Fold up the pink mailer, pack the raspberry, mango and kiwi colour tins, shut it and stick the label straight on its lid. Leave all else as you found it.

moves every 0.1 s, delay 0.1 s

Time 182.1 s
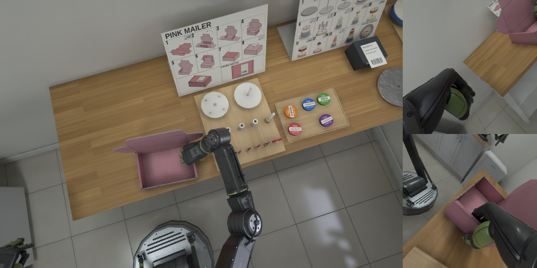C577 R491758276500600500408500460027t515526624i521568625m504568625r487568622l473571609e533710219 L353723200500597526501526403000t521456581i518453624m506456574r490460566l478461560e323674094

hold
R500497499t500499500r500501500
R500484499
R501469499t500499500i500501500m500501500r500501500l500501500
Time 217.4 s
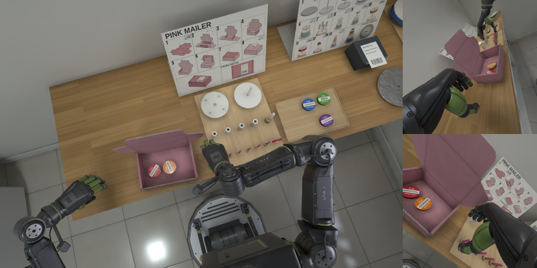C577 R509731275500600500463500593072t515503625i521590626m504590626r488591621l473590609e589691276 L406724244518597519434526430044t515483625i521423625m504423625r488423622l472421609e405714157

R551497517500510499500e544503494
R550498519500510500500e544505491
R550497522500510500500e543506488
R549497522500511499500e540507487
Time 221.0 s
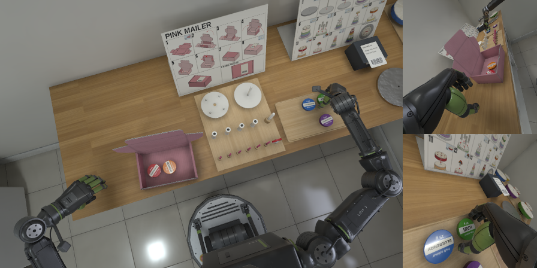C577 R637760345501600500554500584072t515503625i521591626m504590626r488591621l472592608e649711252 L407724244518597519434526430044t515483625i521423625m504423625r488423622l472421609e405714158

R500499499
Rt500505500i500495500m500494500r500494500l500495501
Rt500511500i500489500m500488500r500488500l500488501
Rt500511500i500489500m500488500r500488500l500488500
Rt500510500i500489500m500488500r500488500
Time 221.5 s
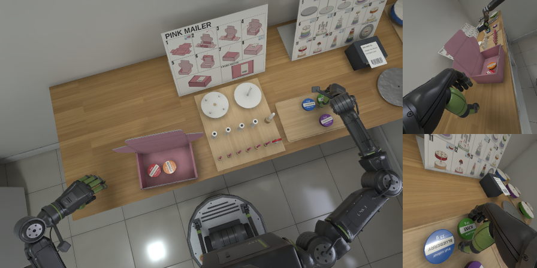C577 R637760345501600500554500584057t515511625i521583626m504582626r488582621l473582610e649711252 L406724244518597519434526430044t515483625i521423625m504423625r488423622l472421609e405714158

Rt500499500i500495500m500498500r500495500
Rt500502499i500500499m500500499r500497500l500498500
Rt501510499i500499500m500499499
Rt501516498i500496499m500497499
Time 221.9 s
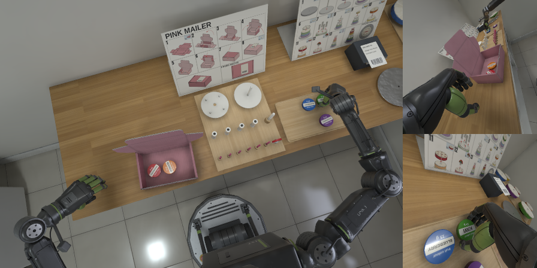C577 R637760345501600500554500584052t515511624i521579625m504578625r488575622l473577609e649711252 L406724244518597519434526430044t515483625i521423625m504423625r488423622l472421609e405714158

Ri500493500
Rt500514499i500490499m501493499r500497500l500497500
Rm501492499
hold
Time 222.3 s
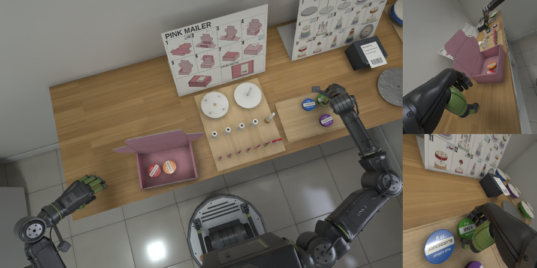C577 R637760345501600500554500584050t515514624i521580626m504579626r488574622l473576609e649711252 L406724244518597519434526430044t515483625i521423625m504423625r488423622l472421609e405714158

Rt500515498
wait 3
R500499499
hold
hold
R500477499
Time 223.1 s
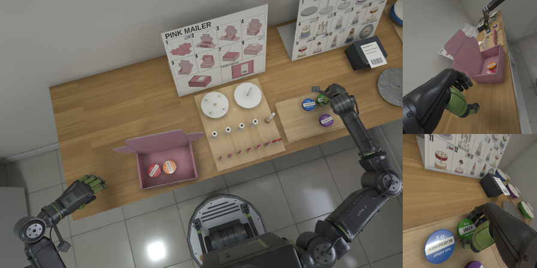C577 R637760345501600500554500584050t515514625i522579626m504578626r488571621l473574609e649711252 L406724244518597519434526430044t515483625i521423625m504423625r488423622l472421609e405714158

R498456498
R490452493501498500500
R481460487500495500500
R472469480500493500500t502515498i499491499e504489494
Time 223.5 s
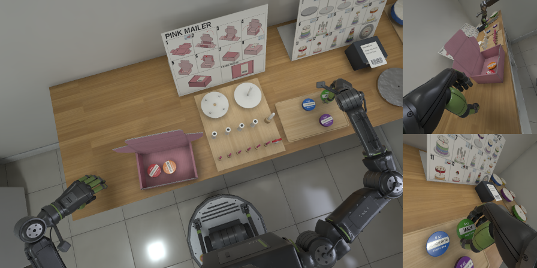C577 R632742342501600500551500586050t515514625i522579626m504578626r488571621l473574609e649707251 L406724244518597519434526430044t515483625i521423625m504423625r488423622l472421609e405714158

R464475475500491500500
R460479473500490500500
R459480473499490501500
R459481474499490501500
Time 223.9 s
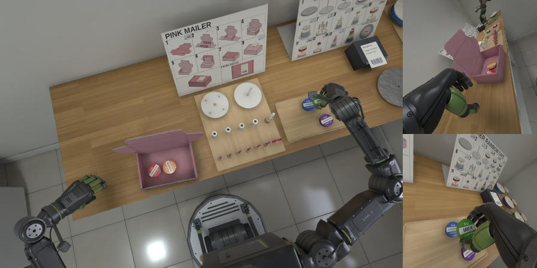C577 R615733331500600500538499592050t516514625i521579625m504578626r488571621l473574609e651704249 L406724244518597519434526430044t515483625i521423625m504423625r488423622l472421609e405714158

R458482474500490500500
R457487474500490500500
R456491474499490501500
R455496475499490501500e491492509
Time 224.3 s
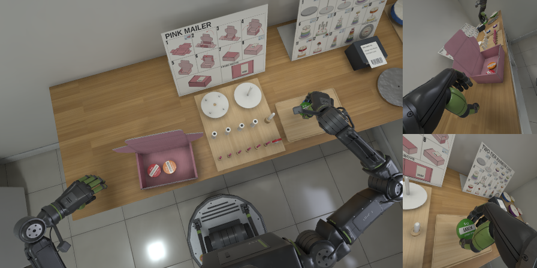C577 R599727321501600501526499597050t516514625i521579625m504578626r488571621l473574609e649703250 L406724244518597519434526430044t515483625i521423625m504423625r488423622l472421609e405714158

R454499476499490500500
R454501476499490500500
R454502476500490500500t499515498
R454502475500490500500
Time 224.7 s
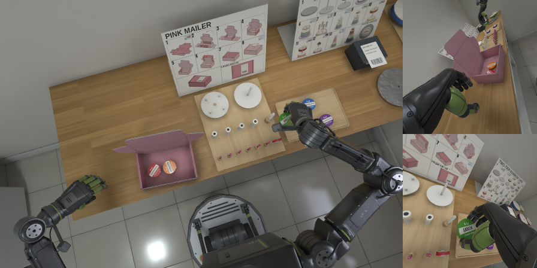C577 R576727309501600501509499600050t516514625i521579625m504578626r488571621l473574609e642700257 L406724244518597519434526430044t515483625i521423625m504423625r488423622l472421609e405714158

R454501475499490501500
R454501476499490501500e475491518
R454502476500490500500e473490518
R455501476500491500500e470491518
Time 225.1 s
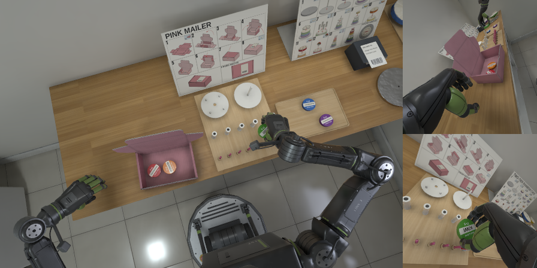C577 R555728299501600500494500600049t515514625i521579625m504578626r488571621l473574609e631696265 L406724244518597519434526430044t515483625i521423625m504423625r488423622l472421609e405714158

R455501475500491501500e467494518
R454501475500490501500e464493517
R455502476499490500500e462492515
R456502476499490500500
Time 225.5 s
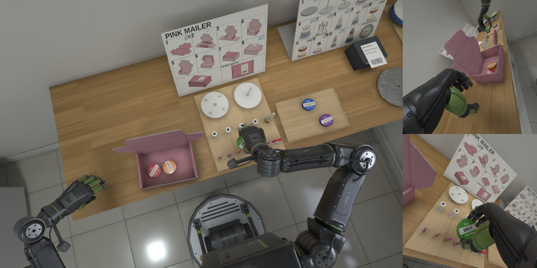C577 R537729289501600500481500598049t515514625i521579625m504578626r488571621l473574609e619694271 L406724244518597519434526430044t515483625i521423625m504423625r488423622l472421609e405714157

R455501476500490501500
R454502478500490501500
R454504481500490501500
R454505484500490501500e457497503
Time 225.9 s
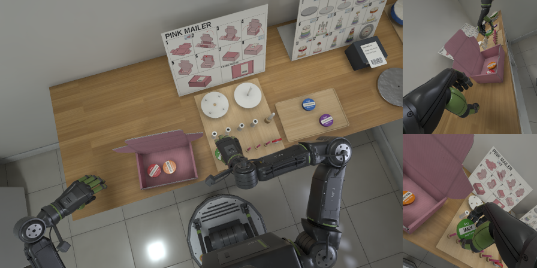C577 R514731279501600500465500594049t515514625i521579625m504578626r488571621l473574609e596692276 L406724244518597519434526430044t515483625i521423625m504423625r488423622l472421609e405714157

R453507486500490500500
R452508489500490501500
R451510492500489501500
R451510495500489501500
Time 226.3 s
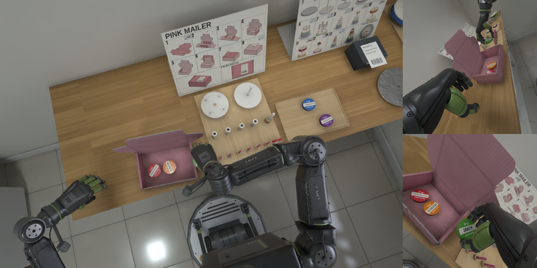C577 R492735274501600500450500587049t515514625i521579625m504578626r488571621l473574609e577693276 L406724244518597519434526430044t515483625i521423625m504423625r488423622l472421609e405714157

R455509495500490501500
R473505497501494501500
R492501499
hold
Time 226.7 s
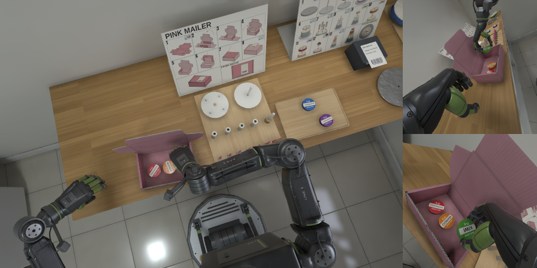C577 R478738272501600500442500582049t515514625i521579625m504578626r488571621l473574609e567696274 L406724244518597519434526430044t515483625i521423625m504423625r488423622l472421609e405714157

hold
Rt501515498
hold
R501507499e500500500
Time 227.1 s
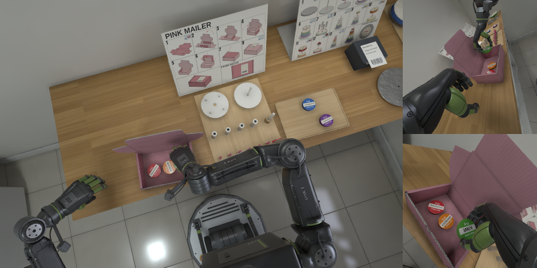C577 R479738273500600500442500582050t515514625i521579625m504578626r488571621l473574609e567696275 L406724244518597519434526430044t515483625i521423625m504423625r488423622l472421609e405714157

R503521499
R504530500
R504534499
R504531499
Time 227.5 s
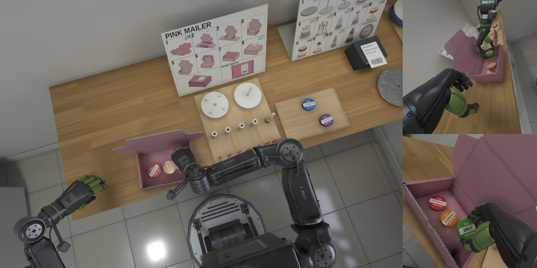C577 R479748273500600500442500582050t515514625i521579625m504578626r488571621l473574609e568699275 L406724244518597519434526430044t515483625i521423625m504423625r488423622l472421609e405714157

R503526499
R502520499
R502515499
R501510499t501508499i500496499m500497499
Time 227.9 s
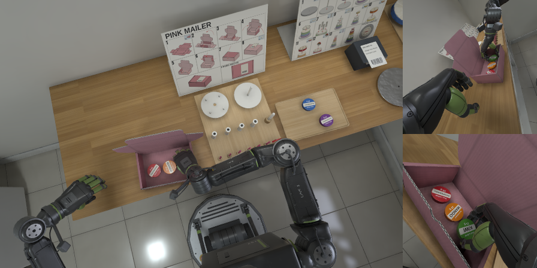C577 R480760272500600500442500582050t515514625i521579625m504578626r488571621l473574609e568708276 L406724244518597519434526430044t515483625i521423625m504423625r488423622l472421609e405714157

R501504500t499500500i500499500m500499500
Rt500498500i500502500m500502500r500502500l500502500
Rt500497500i500505500m500505500r500505500l500505500
Rt500492500i500510500m500511500r500514500l500513500
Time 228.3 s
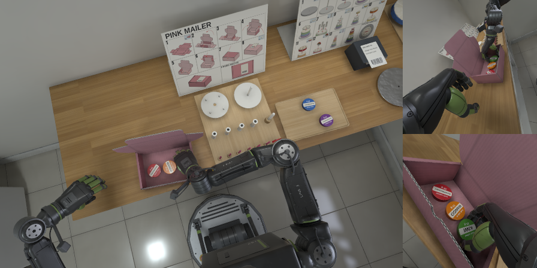C577 R480761273500600500442500582054t515511625i521580625m504579626r488573622l473575609e568708276 L406724244518597519434526430044t515483625i521423625m504423625r488423622l472421609e405714157

R501499499r500514500l501512500
Rt500496500i500504500m500505500r500511500
hold
Rt500501500
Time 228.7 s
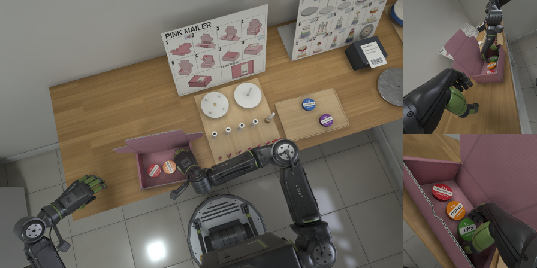C577 R480762273500600500442500582069t515504625i521589625m504589626r488588622l473588609e568708276 L406724244518597519434526430044t515483625i521423625m504423625r488423622l472421609e405714157

Rl499500500
hold
hold
hold
hold
R502498500
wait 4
R502499500 L502499500 B500501500
R503499500e500497500 L503499500 B500502499
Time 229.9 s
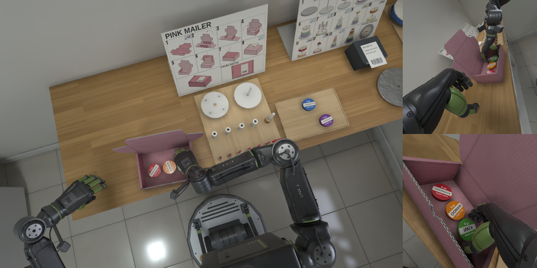C577 R480761273500600500442500582068t515505625i521589625m504589626r488589622l473588609e568708276 L406724244518597519434526430044t515483625i521423625m504423625r488423622l472421609e405714157

R504499501e501496500 L504499500 B499503499
R504499501 L504498500500499500500 B499504499
R505499501 L505498501 B499506499
R506499502 L506498501 B498507499
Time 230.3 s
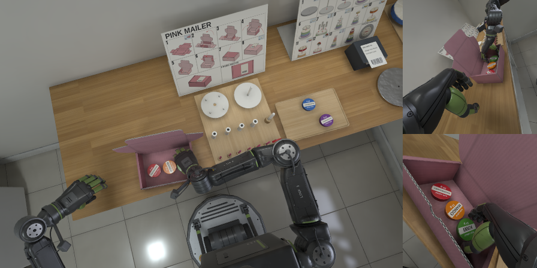C577 R480761273500600500443500582068t515505625i521589625m504589626r488589622l473588609e568707276 L406724244518597519434526429044t515483625i521423625m504423625r488423622l472421609e403714157

R506499503500499500500 L507499502 B498507498
R507499502 L508499501 B498508498
R509499504 L509499502 B498509498
R509499504 L509499502500499500500 B498510498
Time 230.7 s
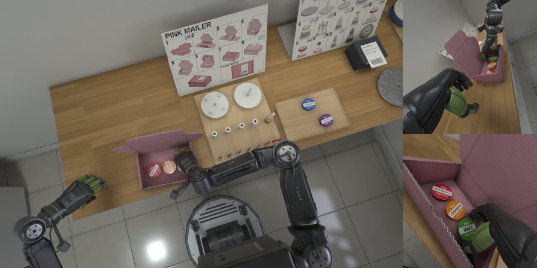C577 R480761273500600500442500582068t515505625i521589625m504589626r488589622l473588609e569708274 L406724244518597519434526430044t515483625i521423625m504423625r488423622l472421609e400714156

R509499504500499500500 L510498503 B498511497
R509499504 L510498503 B497512497
R510499504 L511499503 B497513497
R511498505 L512499503 B497513497
